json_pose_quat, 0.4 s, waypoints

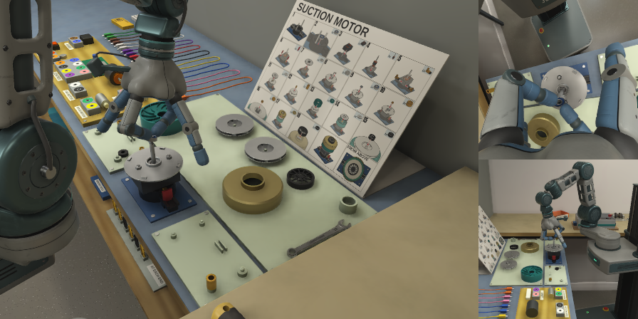R 372 -69 917, -25 -7 -96, 92 30 -26, 12, tips 0 -14 127, 110 0 149, 0 17 129, -110 0 149. Base. Camera 22 -642 1349, 58 57 -58, 71 -71 1
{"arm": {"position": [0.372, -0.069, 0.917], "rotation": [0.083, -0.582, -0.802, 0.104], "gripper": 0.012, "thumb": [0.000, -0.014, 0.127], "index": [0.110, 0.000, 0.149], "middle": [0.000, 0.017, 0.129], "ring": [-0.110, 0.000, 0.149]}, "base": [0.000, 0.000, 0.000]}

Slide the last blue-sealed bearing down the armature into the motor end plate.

{"arm": {"position": [0.374, -0.068, 0.916], "rotation": [0.018, -0.587, -0.809, 0.021], "gripper": 0.000, "thumb": [0.000, -0.009, 0.123], "index": [0.104, 0.000, 0.153], "middle": [0.000, 0.006, 0.118], "ring": [-0.104, 0.000, 0.152]}}
